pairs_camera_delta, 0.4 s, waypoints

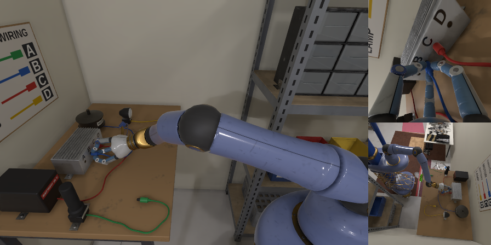R -336 120 735, -93 30 21, 36 79 50, 11, tips 0 -15 146, 10 5 146, -12 7 146. Base. Camera 552, 2 -83 -55

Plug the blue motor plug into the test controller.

position x=-4 y=-1 z=-1 rotation rx=+0.0 ry=+0.0 rz=-0.1 grip=-11 thumb thumb_x=+0 thumb_y=+17 thumb_z=-9 index index_x=-20 index_y=-11 index_z=-13 middle middle_x=+21 middle_y=-12 middle_z=-13 | base forward=+0 left=+0 turn_left=+0.0
